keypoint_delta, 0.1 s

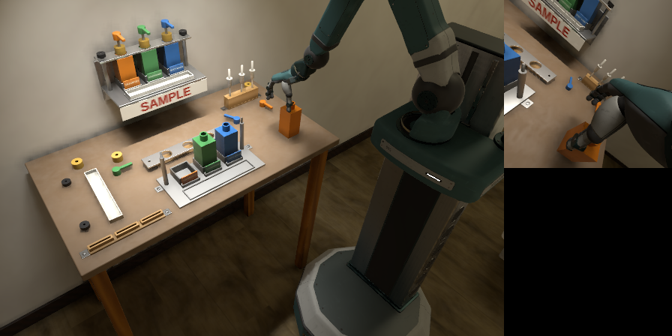R 105 734 1141, -6 100 -5, -62 0 78, 84, tips 15 -3 124, 22 96 125, 4 96 125. Base. Camera 1720, 1 67 74, 100 -2 0

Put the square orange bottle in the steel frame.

R499500499501500501501500501t500500500i500500500m500500500 B456500500
